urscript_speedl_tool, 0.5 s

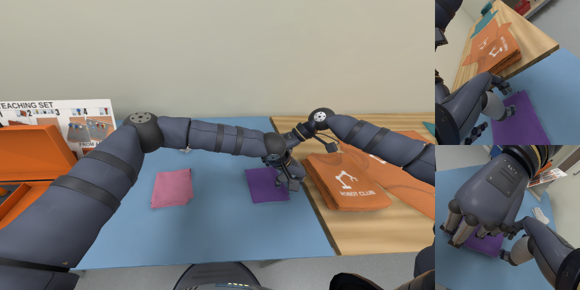R 224 468 358, -4 100 0, -99 -4 -11, 30, tips 15 26 124, 23 70 125, 6 71 125, -10 41 65, -22 39 59. L 239 468 258, -2 100 -1, -99 -2 -15, 32, tips 15 -24 124, 24 -71 125, 7 -71 125, -10 -40 66, -22 -39 59. Base. Head -3 46. Camera 532, 0 72 70, 100 0 0

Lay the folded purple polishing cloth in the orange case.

speedl(in_tool([0.005, -0.053, 0.066, -0.03, -0.01, -0.01]), a=5) # right
rq_move(173) # right
set_thumb([0.000, -0.005, 0.000]) # right
set_index([0.000, -0.003, 0.002]) # right
set_middle([0.000, -0.003, 0.001]) # right
set_ring([0.000, 0.000, 0.002]) # right
set_little([0.000, 0.000, 0.002]) # right
speedl(in_tool([0.007, -0.052, 0.069, -0.02, 0.01, 0.00]), a=5) # left
rq_move(171) # left
set_thumb([0.000, 0.000, 0.000]) # left
set_index([0.000, 0.000, 0.000]) # left
set_middle([0.000, 0.000, 0.000]) # left
set_ring([0.000, 0.000, 0.000]) # left
set_little([0.000, 0.000, 0.000]) # left
set_base([0.000, 0.000, 0.000])
set_head([0.00, 0.00])
